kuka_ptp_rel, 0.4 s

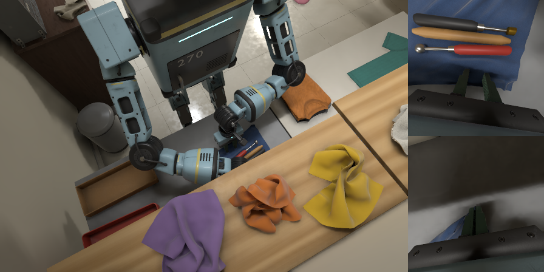R joints 61 16 -72 77 31 -73 60, 545 -79 35, 40 -1 -92, -1 -100 0, 2. L joints 49 12 -83 102 24 -93 84, 320 -15 15, 24 0 -97, -1 -100 0, 30. Torso joints 498. Base. Camera 610 -234 1045, -35 13 -93, 47 88 -6

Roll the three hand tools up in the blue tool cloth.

R: PTP_REL {A1 0.50, A2 -0.97, A3 0.09, A4 -2.69, A5 -0.29, A6 1.23, A7 -0.98}
R: GRIP(3.6)
